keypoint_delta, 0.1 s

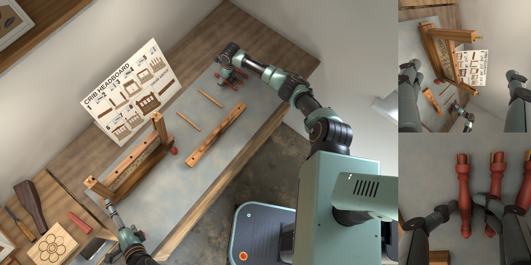R 133 1386 811, 0 100 0, 65 0 76, 24, tips 0 -21 145, 12 20 147, -12 20 146. L -244 1014 115, -45 58 68, -32 -82 48, 126, tips 0 75 145, 12 -74 147, -12 -74 147. Base. Camera 1415, 0 93 36, 100 0 0

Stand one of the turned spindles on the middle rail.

R500501500497501497503500504t500500500i500500500m500500500 L500500500501500500500500500t500500500i500500500m500500500 B500500500
